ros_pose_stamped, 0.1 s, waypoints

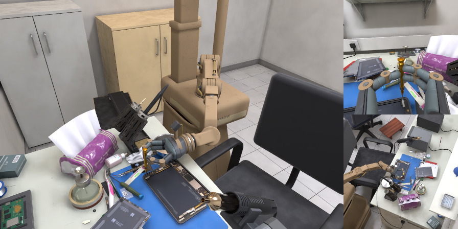R 404 -477 847, -5 -100 1, -100 5 0, 2, tips 0 -7 107, 10 10 110, -10 9 110. Camera 893 -659 1337, -73 40 -55, 49 87 0
pose: {position: {x: 0.4042, y: -0.4767, z: 0.8474}, orientation: {x: 0.485, y: -0.509, z: 0.492, w: 0.514}}
gripper: {position: 0.0023}
thumb: {thumb_x: 0.0000, thumb_y: -0.0073, thumb_z: 0.1068}
index: {index_x: 0.0097, index_y: 0.0095, index_z: 0.1101}
middle: {middle_x: -0.0097, middle_y: 0.0092, middle_z: 0.1104}

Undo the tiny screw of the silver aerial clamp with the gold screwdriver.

pose: {position: {x: 0.4040, y: -0.4762, z: 0.8475}, orientation: {x: 0.483, y: -0.510, z: 0.490, w: 0.516}}
gripper: {position: 0.0000}
thumb: {thumb_x: 0.0000, thumb_y: 0.0081, thumb_z: 0.0895}
index: {index_x: 0.0097, index_y: -0.0024, index_z: 0.1041}
middle: {middle_x: -0.0097, middle_y: -0.0022, middle_z: 0.1047}
